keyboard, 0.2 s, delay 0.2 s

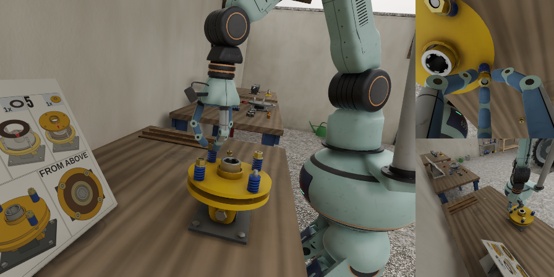R 32 171 560, 0 100 1, -32 -1 95, 24, tips 0 -20 146, 17 10 146, -17 10 146. Base. Camera 1145, 3 28 96, 99 -11 0

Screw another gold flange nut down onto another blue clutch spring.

> q25
